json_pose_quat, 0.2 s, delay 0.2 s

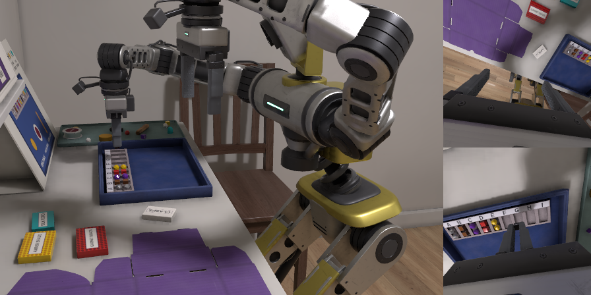R 438 -209 65, 0 0 -100, -16 -99 0, 11. L 378 205 263, 0 0 -100, 0 -100 0, 110. Base. Camera 674 960 456, -39 -86 -33, -92 40 2
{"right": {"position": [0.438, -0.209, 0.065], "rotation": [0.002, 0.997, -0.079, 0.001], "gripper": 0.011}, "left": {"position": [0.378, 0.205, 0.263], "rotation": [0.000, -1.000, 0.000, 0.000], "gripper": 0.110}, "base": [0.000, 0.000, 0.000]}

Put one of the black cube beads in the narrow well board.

{"right": {"position": [0.448, -0.184, 0.042], "rotation": [0.002, 0.996, -0.086, 0.000], "gripper": 0.000}}
